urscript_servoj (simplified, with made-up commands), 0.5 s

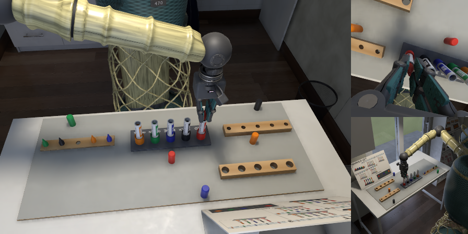R joints 107 27 69 110 100 73 -90, 663 11 142, 0 0 -100, -20 -98 0, 12. Torso joints 660. Camera 1170 -268 781, -61 22 -76, 32 95 2
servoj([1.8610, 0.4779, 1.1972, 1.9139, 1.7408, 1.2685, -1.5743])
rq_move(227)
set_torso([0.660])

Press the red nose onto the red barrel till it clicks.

servoj([1.8348, 0.4744, 1.1908, 1.9086, 1.7144, 1.2561, -1.5699])
rq_move(255)
set_torso([0.659])
